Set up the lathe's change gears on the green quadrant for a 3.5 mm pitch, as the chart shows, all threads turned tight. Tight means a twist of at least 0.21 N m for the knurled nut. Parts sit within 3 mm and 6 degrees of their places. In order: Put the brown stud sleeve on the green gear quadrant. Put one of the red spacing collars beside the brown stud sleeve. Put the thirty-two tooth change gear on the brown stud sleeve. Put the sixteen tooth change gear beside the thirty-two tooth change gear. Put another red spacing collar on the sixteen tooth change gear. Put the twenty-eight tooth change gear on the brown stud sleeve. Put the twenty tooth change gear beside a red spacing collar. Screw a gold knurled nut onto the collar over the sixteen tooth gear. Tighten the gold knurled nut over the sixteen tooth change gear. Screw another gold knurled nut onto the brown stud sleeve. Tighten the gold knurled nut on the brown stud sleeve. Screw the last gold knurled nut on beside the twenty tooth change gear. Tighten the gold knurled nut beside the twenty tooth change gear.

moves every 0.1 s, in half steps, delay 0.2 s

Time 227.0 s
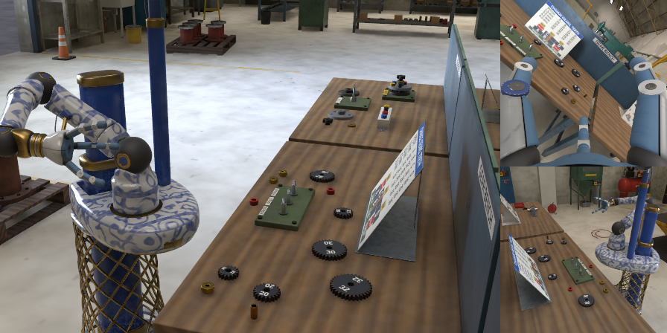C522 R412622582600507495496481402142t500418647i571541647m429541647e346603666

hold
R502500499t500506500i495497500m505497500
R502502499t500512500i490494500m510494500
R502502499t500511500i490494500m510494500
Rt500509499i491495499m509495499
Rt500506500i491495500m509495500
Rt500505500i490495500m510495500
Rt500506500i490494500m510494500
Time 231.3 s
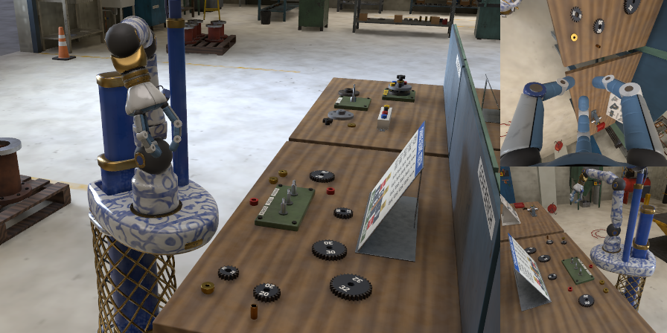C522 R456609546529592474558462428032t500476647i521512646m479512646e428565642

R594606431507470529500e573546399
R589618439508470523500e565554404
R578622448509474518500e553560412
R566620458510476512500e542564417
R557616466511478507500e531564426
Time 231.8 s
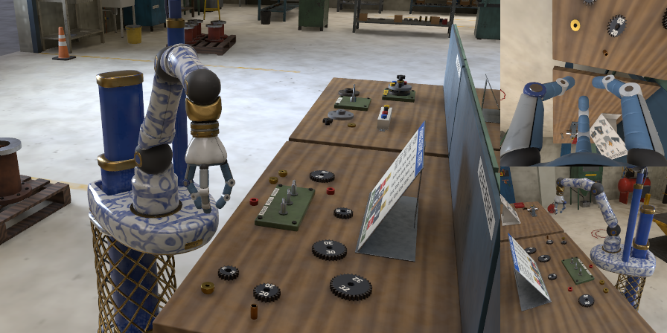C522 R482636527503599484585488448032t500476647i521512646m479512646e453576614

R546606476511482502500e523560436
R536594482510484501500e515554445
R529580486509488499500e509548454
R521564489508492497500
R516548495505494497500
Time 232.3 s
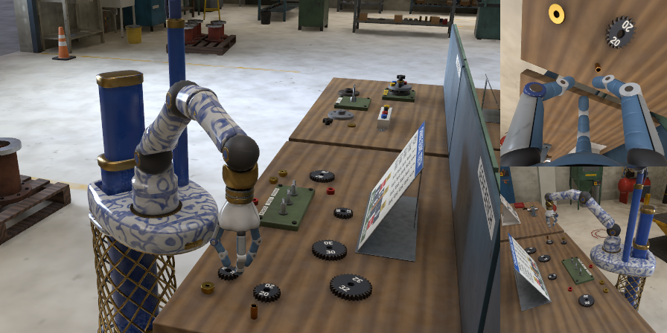C522 R497666519498600495594500465032t500476647i521512646m479512646e461593594

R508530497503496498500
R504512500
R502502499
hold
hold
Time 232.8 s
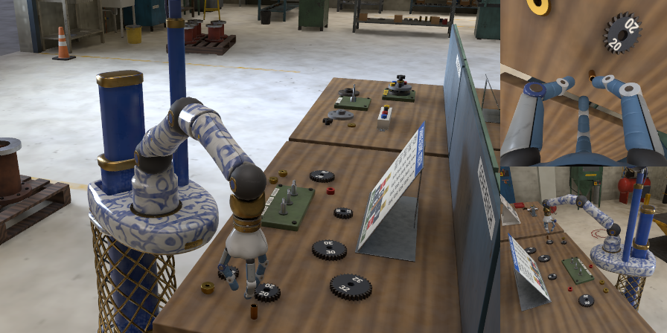C522 R500678517500600500595500470032t500476647i521512646m479512646e463601588

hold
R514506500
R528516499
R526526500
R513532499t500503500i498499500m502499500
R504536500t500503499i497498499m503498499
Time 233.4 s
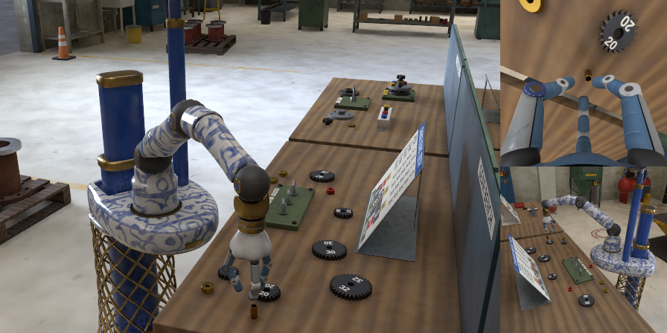C522 R504679517500600500595500470032t500476647i521512646m479512646e464603587

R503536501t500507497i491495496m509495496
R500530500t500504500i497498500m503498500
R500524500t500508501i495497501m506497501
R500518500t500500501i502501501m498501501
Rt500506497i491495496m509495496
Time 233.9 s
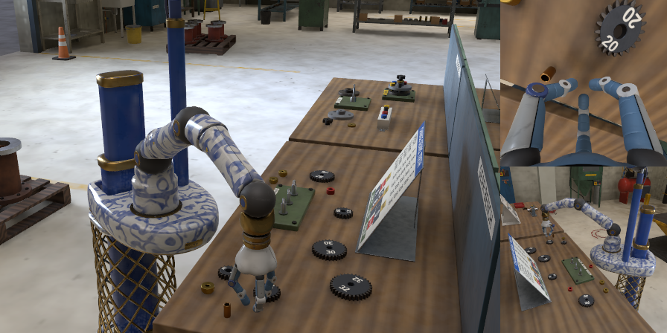C522 R505688517500600500595500470019t500482645i515509644m485509644e466606586

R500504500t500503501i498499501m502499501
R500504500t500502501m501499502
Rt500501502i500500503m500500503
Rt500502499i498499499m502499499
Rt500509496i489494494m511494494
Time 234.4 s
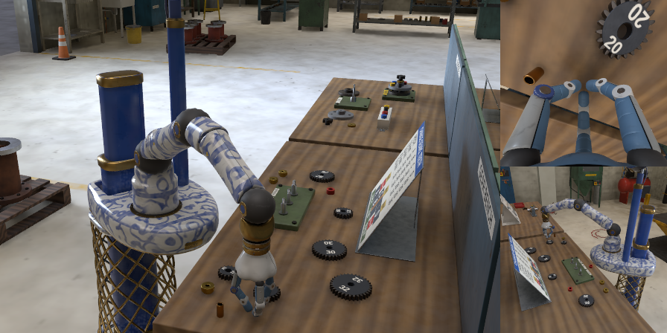C522 R506691517500600500595500470011t500487646i512507646m488507646e466607586

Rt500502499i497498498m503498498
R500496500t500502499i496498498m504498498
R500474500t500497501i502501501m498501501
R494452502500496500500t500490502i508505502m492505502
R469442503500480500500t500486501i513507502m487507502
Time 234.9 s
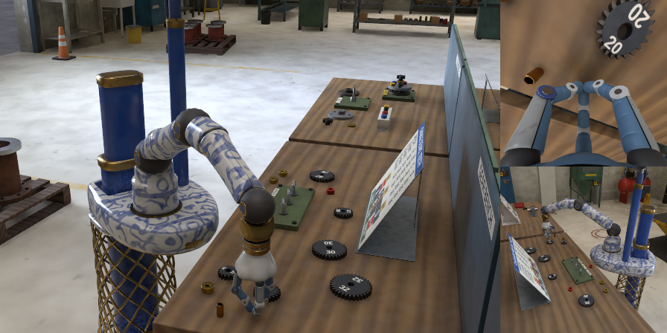C522 R506691517500600500595500470001t500491645i507504644m493504644e466607586

R442446506500464500500t500488501i512507502m488507502
R423468506503458501500
R423490506503460501500
R444504505500470500500
R467508504500484500500
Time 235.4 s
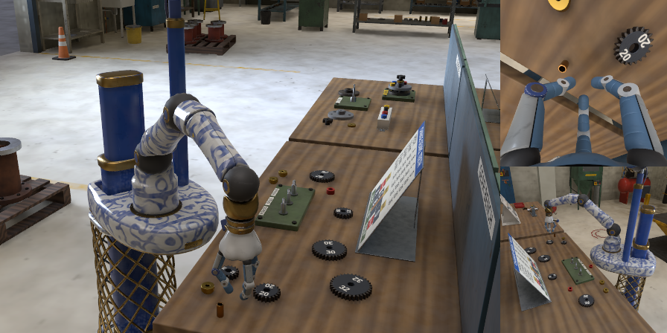C522 R495679518500600500600500491030t500477646i520511647m480511647e458597589

R487510501
hold
hold
R500500500
hold
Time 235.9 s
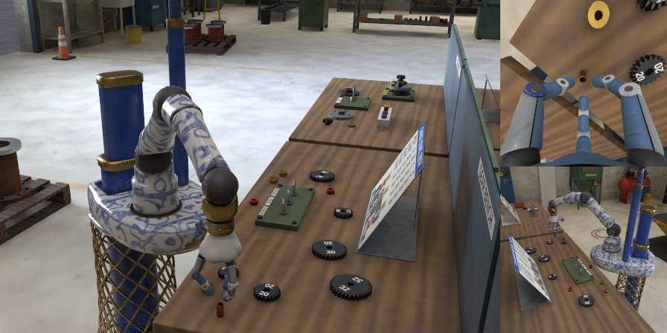C522 R487681519500600500600500506032t500476647i521512647m479512647e453594590

hold
R500522500t500502500i498499500m502499500
R499542498t500504499i495497498m505497498
R499546498t500502500i498499500m502499500
R500538500t500506500i494497500m506497500
R500522500t500510501i492495501m508495501
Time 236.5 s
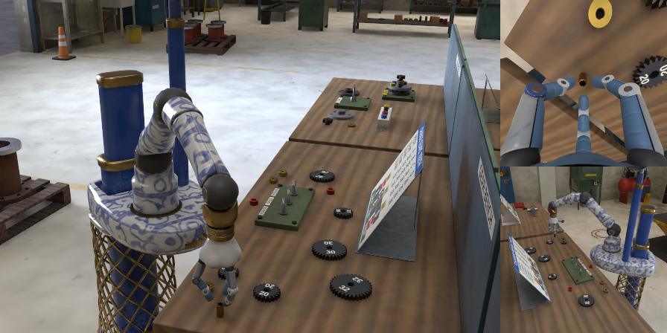C522 R487685519500600500600500506029t500478646i519511647m481511647e454596588

R500510500t500506498i493496497m507496497
R500504500t500501500i499499500m501499500
R500504500t500504498i496498498m504497498
Rt500511496i489494495m512493495
Rt500516493i481489489m519489489
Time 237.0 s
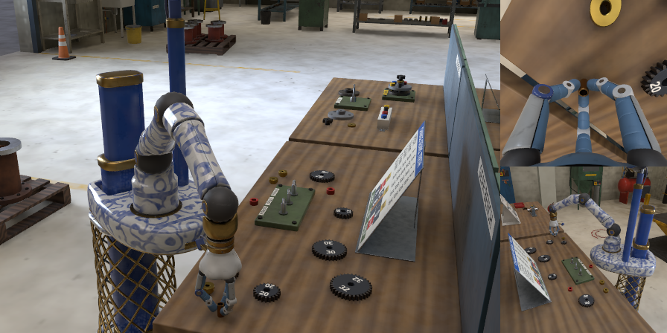C522 R487691518500600500600500506014t500485646i513507646m487507646e454597587

Rt500516492i480488488m520489487
Ri481488488
R500496500500498500500
R500474500
R499446503500496500500
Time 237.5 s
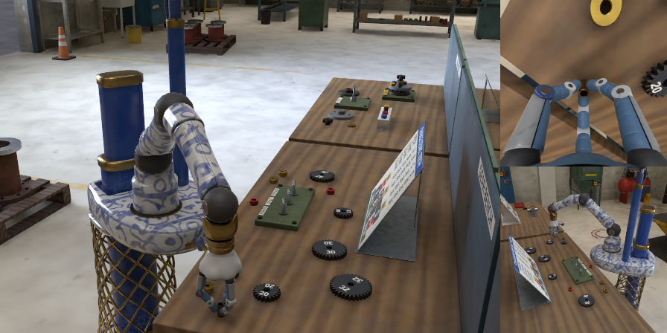C522 R487691518500600500600500506010t500488646i511507646m488506646e454597587

R504416514500490500500
R508400528494482499500
R517406553484478494500
R526424578471476488500
R532448598458472479500
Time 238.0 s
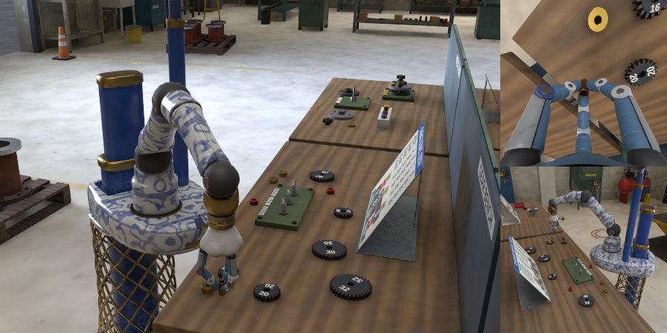C522 R487675521501600498599500514010t500488646i511507646m488506646e452590593

R534472609452470476500
R534488618465468482500
R539496622481464493500
R542502618493464500500
R542502618500462504500
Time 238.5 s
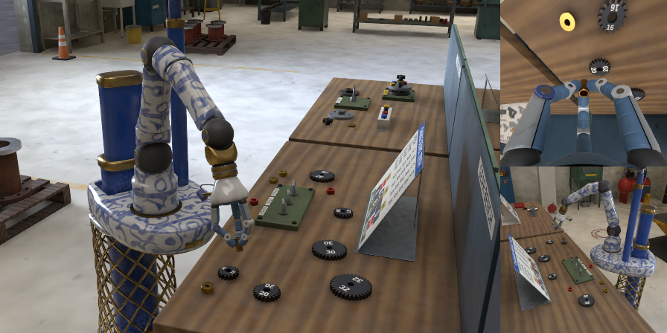C522 R496662547522592467591493541010t500488646i511507646m488506646e441569627

R542502618503462505500
R542502618503462505500
R543500620502460503500
R543500620502460503500
R543502620502460503500
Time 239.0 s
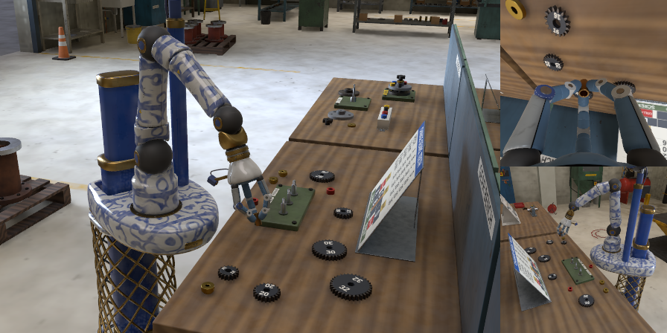C522 R507662579530591472572498569010t500488646i511507646m488506646e435565644

R544500619501460502500
R544500619503462501500
R544500619504464502500i482487488m520490487
R544502619507464507500
R546502618508464516500
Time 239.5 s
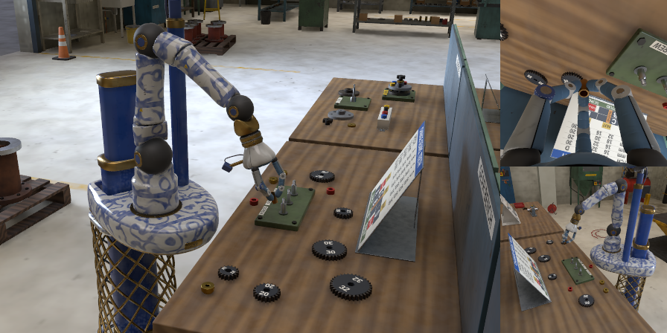C522 R518662611537591483543500590010t500488646i511507646m488506646e431565653

R549504618511468536500
R548506614511472550500
R545508601507478548500
R537510585504482536500
R523518554502488518500
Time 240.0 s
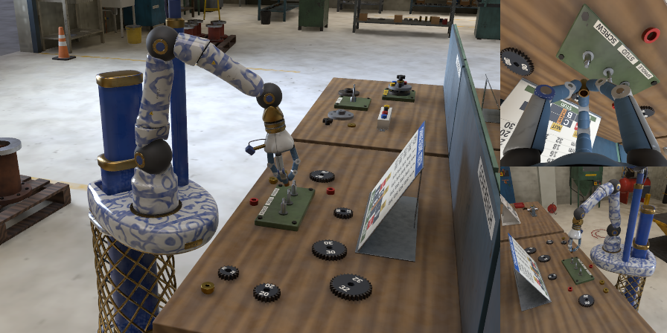C522 R529663643517599498514500599010t500488646i512506646m489507646e445567643

R511526524502492506500
R502520506
R500510500
hold
hold
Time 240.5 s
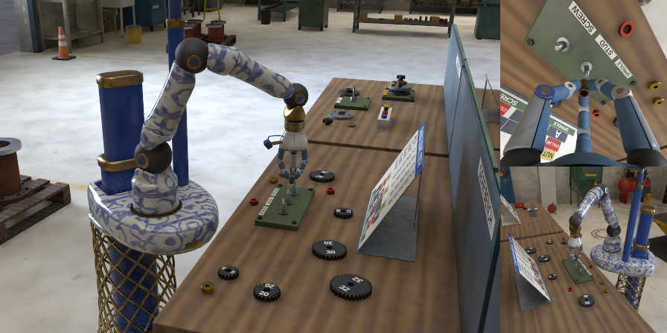C522 R534668656500600500503500600010t500488646i512506646m489507646e462572637

hold
R493504504
R488510507
R492518505
R497524502
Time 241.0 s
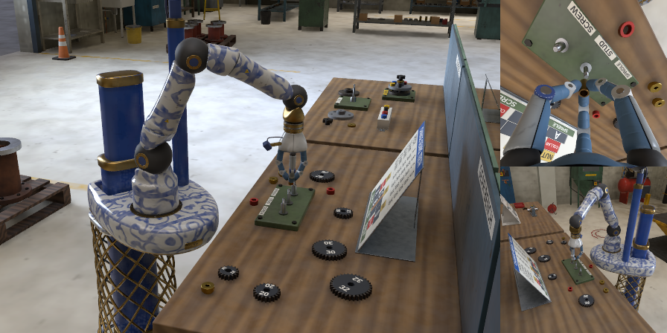C522 R533669656500600500503500600010t500488646i512506646m489507646e462572637

R500522500
R500518500
R500522500
R500528500
R499530498
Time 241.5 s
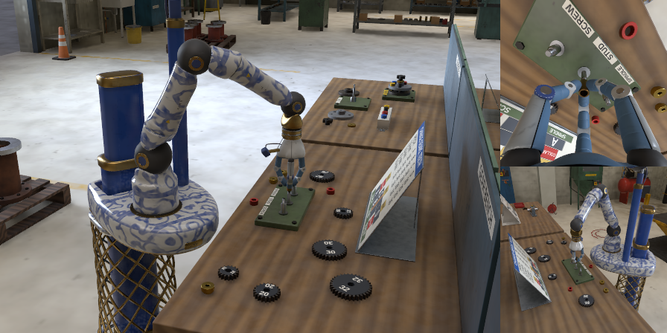C522 R533675657500600500503500600010t500488646i512506646m489507646e464573636

R499530498
R500532500
R500530500
R500518500i481489488m519490488
R500508500
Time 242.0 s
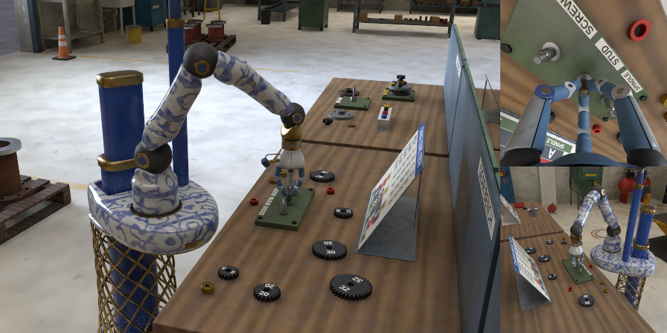C522 R533683657500600500503500600010t500488646i512506646m489507646e468575635

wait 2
Rt500511494i486491491m515492491
R500502500500498500500t500504498i495497497m505497497
R500502500500500500500t500499500i501500500m499500500
Rt500499500i501501500m499501500
Rt500498500i501501500m499501500
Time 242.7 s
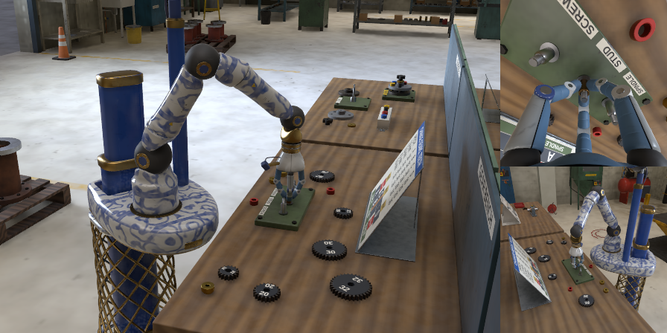C522 R533685657500600500503500600010t500487646i512507646m489507646e469576635

Rt500498500i501501500m498501500
Rt500495500i504502500m495503500
Rt500495500i505502500
Ri503502500
Rt500498500i502501500
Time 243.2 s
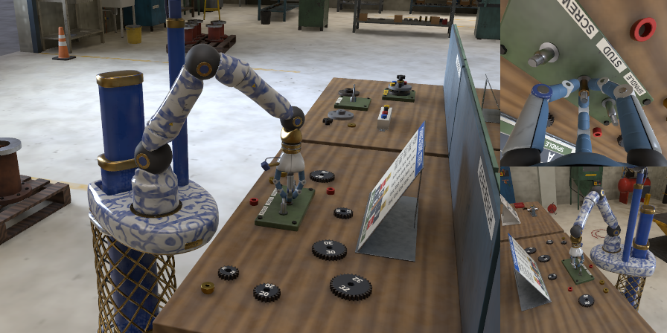C522 R533685657500600500503500600017t500484646i515509646m486509646e469576635

R500480500
R500450500t500498500i501501500m499500500
R480428506501498497500t500493500i506503500m494503500
R451420517502496492500t500491500i508505500m492504500
R417444529500494493500
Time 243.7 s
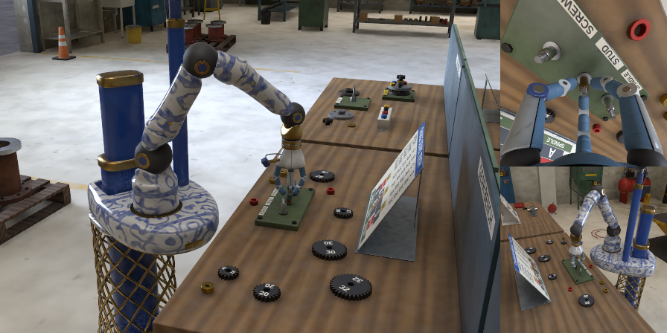C522 R533680657500600500503500600026t500479646i518510646m482511646e466575636

R393484540500490500500
R399530535500490507500
R423564525499492510500
R456570516500494507500
R481556507
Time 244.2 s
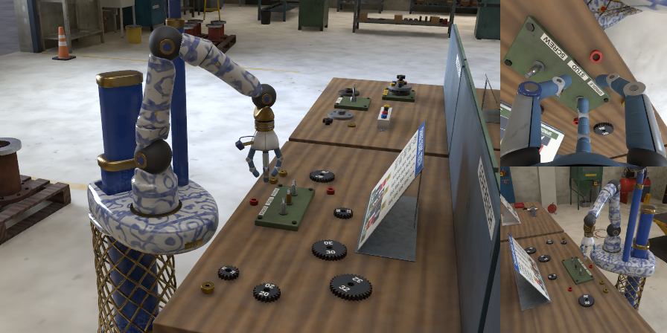C522 R511672664503600500497500600043t500470646i526515646m474514646e442566648

R494536502501498502500
R499518498
hold
R500500500
hold
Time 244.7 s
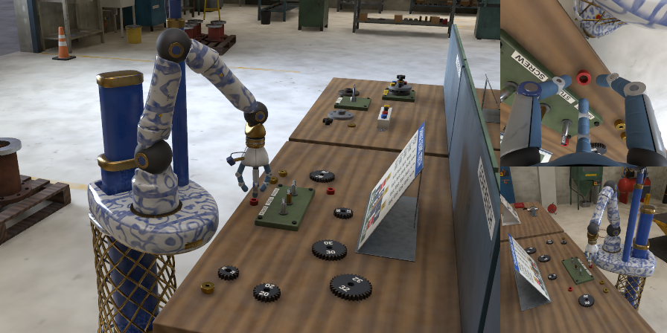C522 R505685666500600500494500600044t500470646i526515646m474515646e449567645

R500500500
hold
R500510500t500501500i499499500m501500500
R500528500t500505499i493496498m507496498
R500536500t500502500i498499500m502499500
R500534500t500506501i495497501m505497501
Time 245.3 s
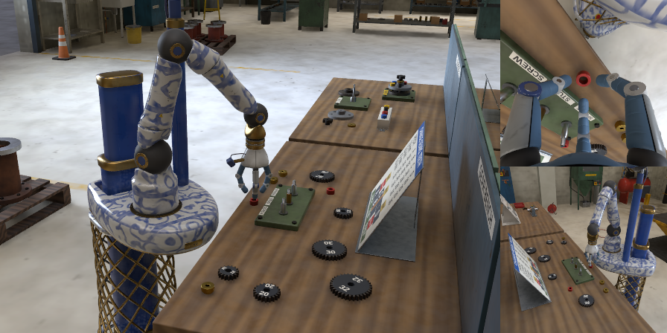C522 R505686666500600500494500600043t500471646i526515646m475514646e450568644

R500524500t500510501i492496501m507496501
R500512500499500498500t500504499i495497498m505497498
R498504501t500511495i486492493m515492493
R500504500t500515492i481488489m519489489
Rt500513495i485490493m515492493
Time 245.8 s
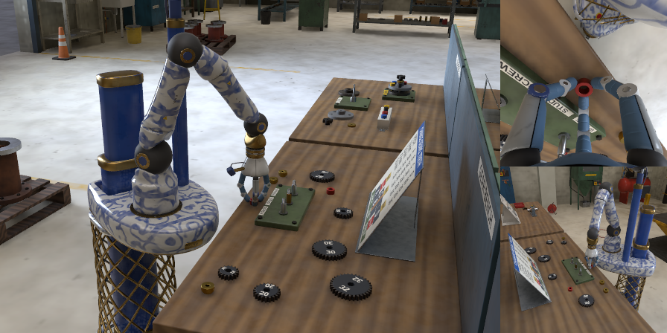C522 R505693666500600500494500600025t500479646i518511646m482510646e456570642

Rt500509496i488492495m511494495
Rt500511496i487491494m513493494
Rt500512494i485490491m515491492
Rt500514494i483489490m517490491
R498486501
R498462501t500511495i486490493m515493493
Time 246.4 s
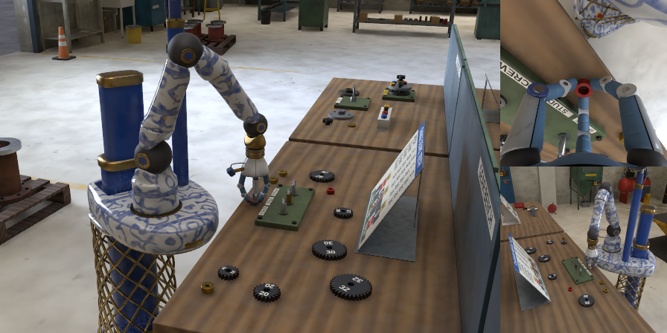C522 R505693666500600500494500600022t500481645i516510645m484509645e457570642

R502434496500502500500t500510495i488491494m513494494
R507410489500506500500t500509496i489492495m512494495
R522408472502510496500t500511495i487491492m513493493
R539424449504512491500t500513494i484489491m515491492
R558450428501512490500t500514493i482488489m517490490
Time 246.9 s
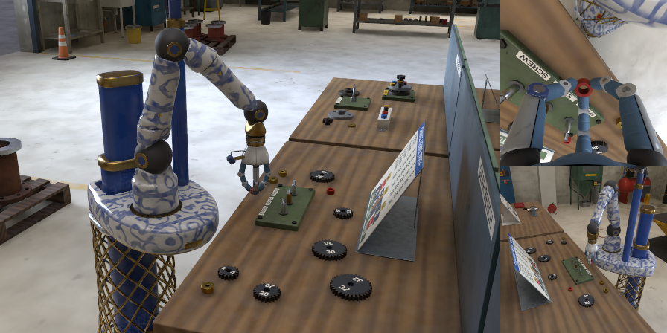C522 R506680665501600499496501600022t500481646i517510646m484509645e445566647

R570476416498512494500i483488490
R570494416499512503500
R562506425499510510500
R542516447498506511500
R522526472499504506500
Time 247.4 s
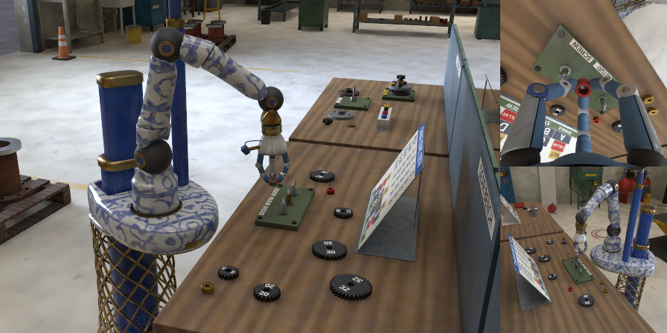C522 R522669647505600501507499600022t500481646i517509646m484508645e447567642

R506524491
R500512500t500513494i485489491m515492492
R500504500t500509496i489491494m511494495
hold
hold
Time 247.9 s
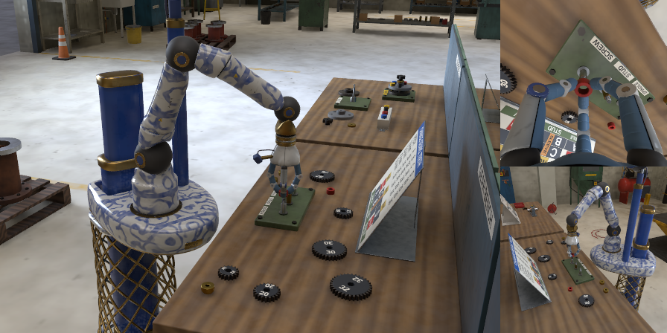C522 R527673640500600500510500599022t500481646i517509646m484509645e456571634

Rt500510496
R500504500
R502510499
R502518499
R500526500
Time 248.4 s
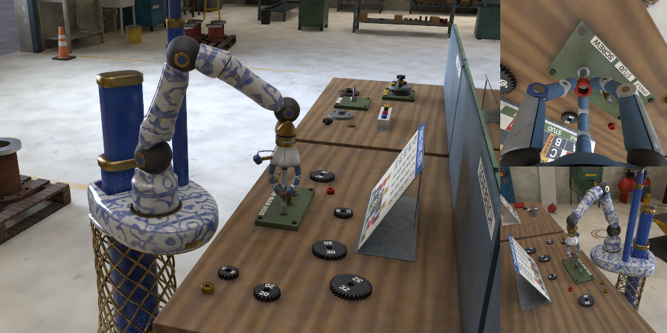C522 R528674640500600500510500599022t500480646i517509646m484509646e457571634

R500526500
R500522500
R500520500
R500520500
R499522498
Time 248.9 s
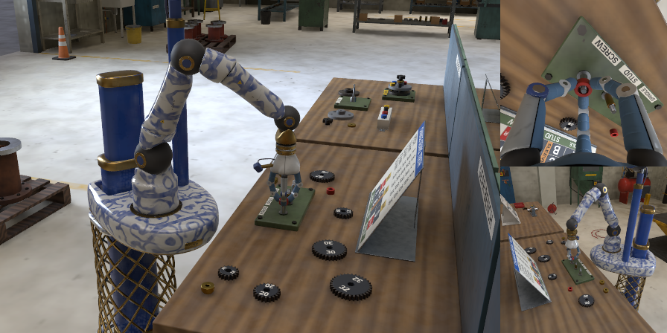C522 R528681640500600500510500599022t500480646i517509646m484509646e460572632

R499522498
R499518498m511493494
R500514500
R500510500t500511495i487490493m513491493
R499506498t500510496i489491494m511493494
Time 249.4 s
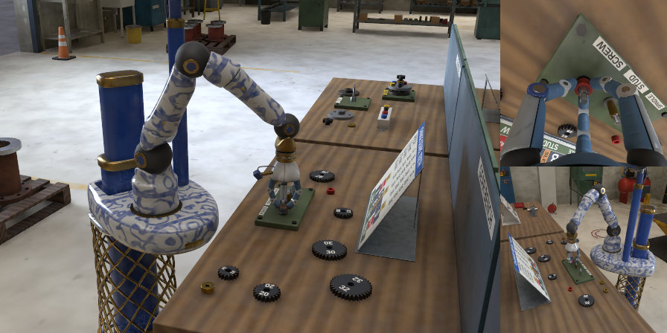C522 R528686640500600500510500599022t500480646i517509646m484509646e463574631

hold
Rt500511495i488491493m512492493
Rt500512494i486489492m514491492
Rt500514494i484488491m516490491
Rt500511495i487490493m513492493
Rt500504499i496497498m504497498
R500500500500498500500t500499500i501500500m499500500
Rt500498500i501501500m499501500
R500500500500500500500t500498500i502501500m499501500
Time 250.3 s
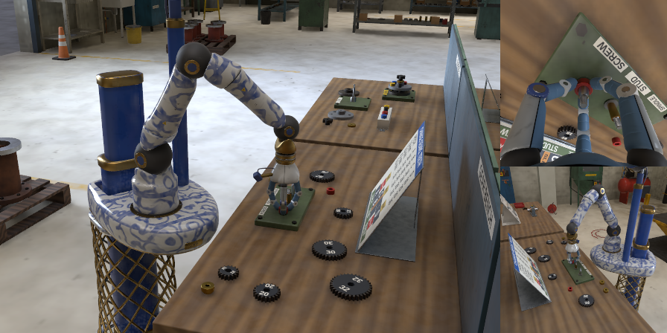C522 R528687640500600500510500599023t500480646i517510646m483509646e463574630

Rt500498500i502501500m498501500
Rt500496500i503502500m496502500
Rt500497500i503501500m497501500
Rt500497500i503501500m497502500
R500496500i502501500m498502500
R500474500
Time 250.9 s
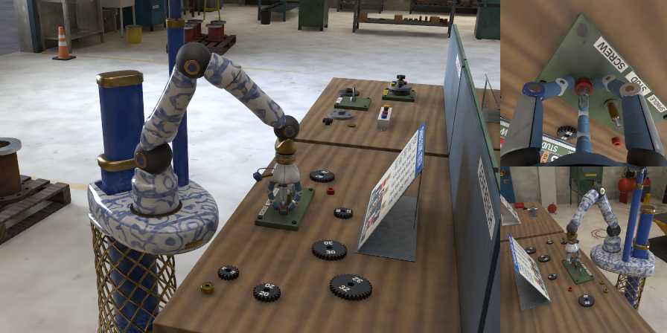C522 R528687640500600500510500600033t500475646i521512646m479511646e464574630

R499446498500504500500t500497501i503502501m496503501
R502420489500518500500t500491501i508505501m492505501
R509410473500534496500t500486500i512507500m488507500
R520428442499554479500t500483500i515509500m485509500
R528456414499570461500t500482500i516509500m484509500
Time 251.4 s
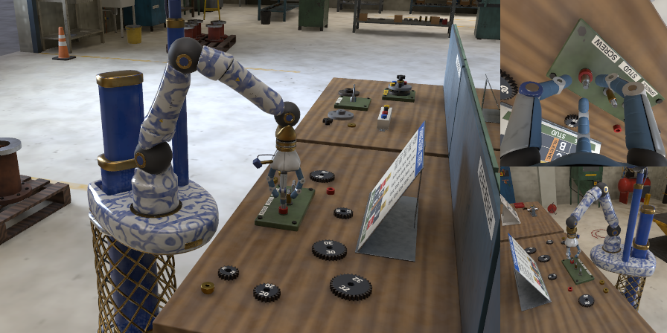C522 R528674638501600500519500598046t500468647i527515647m473515647e458572633

R529472404501578452500t500485500i514508500m486508500
R528478409502580451500
R530484410508584457500
R531490407516588466500
R533496406523590476500
